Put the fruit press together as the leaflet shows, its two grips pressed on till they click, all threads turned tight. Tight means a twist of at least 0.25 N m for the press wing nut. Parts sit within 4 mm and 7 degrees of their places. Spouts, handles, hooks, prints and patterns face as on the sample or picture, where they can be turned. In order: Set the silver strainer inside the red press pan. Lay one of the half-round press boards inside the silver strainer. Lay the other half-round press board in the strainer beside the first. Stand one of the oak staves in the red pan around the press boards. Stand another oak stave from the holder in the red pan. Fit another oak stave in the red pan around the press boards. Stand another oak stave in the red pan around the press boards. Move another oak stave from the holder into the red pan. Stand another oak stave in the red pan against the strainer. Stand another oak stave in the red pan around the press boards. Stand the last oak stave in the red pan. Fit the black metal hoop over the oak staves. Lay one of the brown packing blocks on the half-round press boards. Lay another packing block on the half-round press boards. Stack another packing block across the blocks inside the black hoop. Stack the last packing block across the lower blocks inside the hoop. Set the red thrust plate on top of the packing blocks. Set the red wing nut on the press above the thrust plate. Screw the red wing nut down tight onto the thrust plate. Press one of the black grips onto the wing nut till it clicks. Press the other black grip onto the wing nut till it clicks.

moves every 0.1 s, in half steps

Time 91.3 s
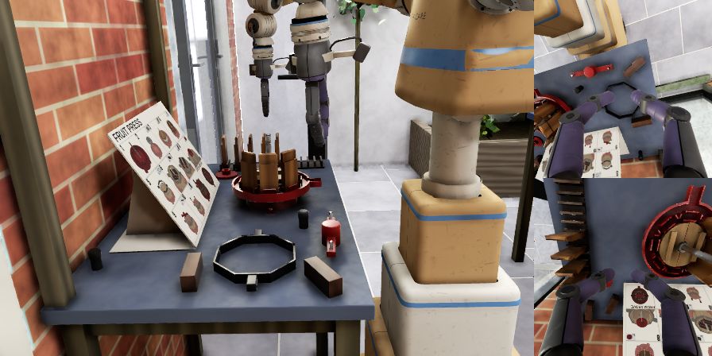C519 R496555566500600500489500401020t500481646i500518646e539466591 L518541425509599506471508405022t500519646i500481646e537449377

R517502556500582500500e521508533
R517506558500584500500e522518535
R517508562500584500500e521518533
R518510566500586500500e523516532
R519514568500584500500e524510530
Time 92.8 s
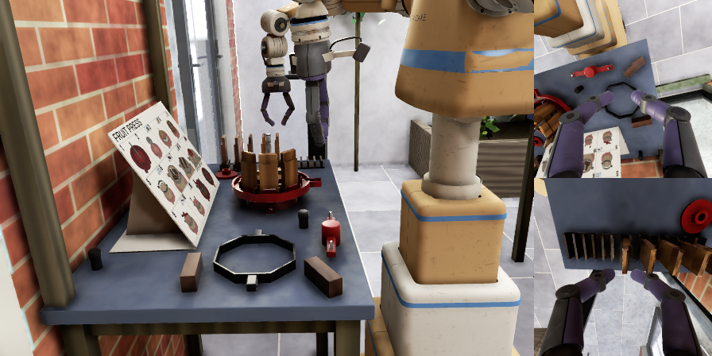C519 R504571602500600500400500506020t500481646i500518646e553478609 L518541425509599505471508405022t500519646i500481646e537449377

hold
hold
R500496496
R500496494
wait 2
R503500497
R501514497
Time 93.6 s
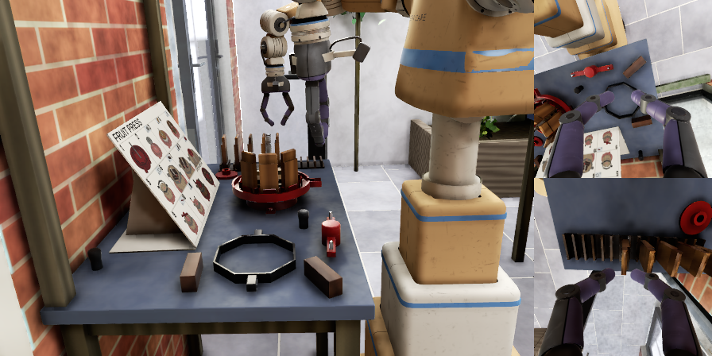C519 R504571601500600500400500505020t500481646i500518646e552478609 L518541425509599505471508405022t500519646i500481646e537449377

R501528497
R499536498
R502538499
R502532499
R502524499t500505500i500495500
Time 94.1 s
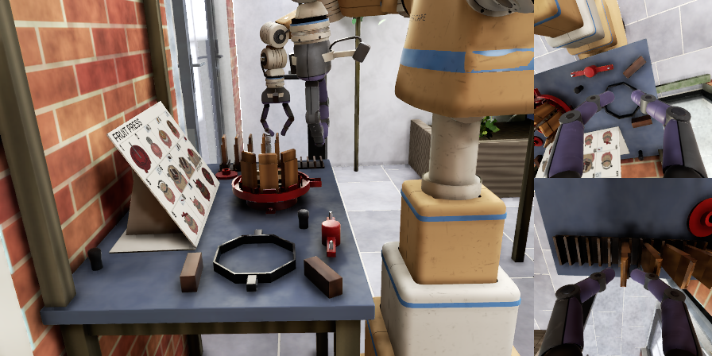C519 R503580601500600500400500505020t500481646i500518646e550483607 L518541425509599505471508405022t500519646i500481646e537449377

R501512497
Rt500505500
Rt500505500i500495500
Rt500505500i500495500
Rt500505500i500495500
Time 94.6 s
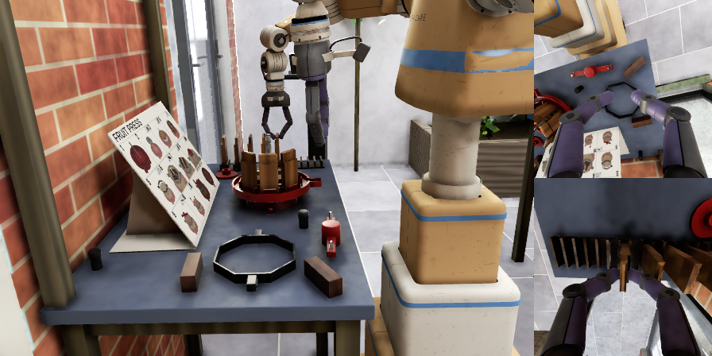C519 R503582601500600500400500505007t500489646i500512647e550484607 L518541425509599505471508405022t500519646i500481646e537449377

Rt500503499i500495498
R504494499t500508496i500487494
R504484499t500513493i500479489
R502466499t500514493i500479489
R501446497t500515493i500478489
